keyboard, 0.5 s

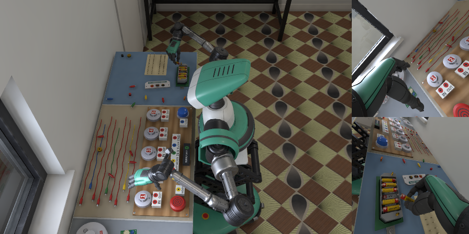R -48 1474 1698, 13 98 -17, -60 -6 -80, 2, tips 15 35 124, 16 59 125, 7 45 63, -10 43 56, -22 42 51. L -175 1318 730, 0 100 0, 95 0 -31, 96, tips 15 12 123, 21 -106 124, 4 -106 125, -13 -107 122, -28 -104 102. Base. Camera 1563, -3 77 64, 100 4 0

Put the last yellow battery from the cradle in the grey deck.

R> d28 f1 s26 q24 l1 x2
